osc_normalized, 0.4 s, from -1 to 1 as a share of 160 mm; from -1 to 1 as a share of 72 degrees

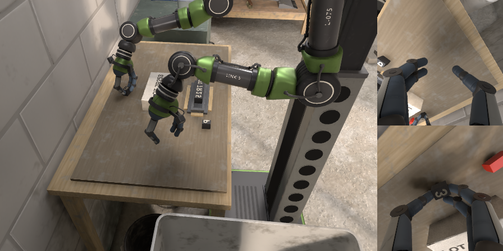R 613 -123 40, 1 0 -100, -51 -86 0, 20, tips 0 -20 144, 12 23 146, -12 12 144. L 404 230 138, 0 0 -100, 76 65 0, 48, tips 0 33 146, 12 -32 146, -12 -33 147. Base. Camera 291 886 804, 5 -72 -69, -100 -6 0

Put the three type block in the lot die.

[-0.002, 0.004, 0.085, -0.004, -0.003, 0.073, 0.92, 0.000, 0.000, 0.000, 0.000, -0.007, -0.002, 0.000, 0.000, 0.000, 0.000, 0.000, 0.000, 0.000, 0.000, 0.000, 0.23, 0.000, 0.000, 0.000, 0.000, 0.000, 0.000, 0.000, 0.000, 0.000, 0.000, 0.000, 0.000]
